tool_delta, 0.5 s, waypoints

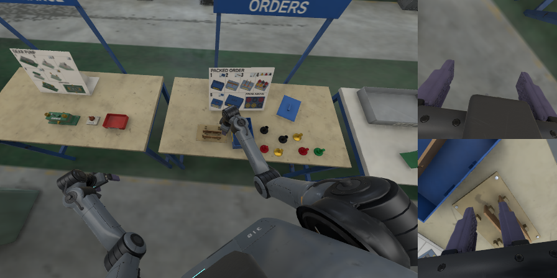R 108 812 372, 0 100 0, -51 0 -86, 34. L -546 790 48, 0 100 0, 86 0 51, 94. Base. Camera 925, 0 93 36, 100 0 0

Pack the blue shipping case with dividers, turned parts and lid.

R453539511500500450500 L500500500 B500500500
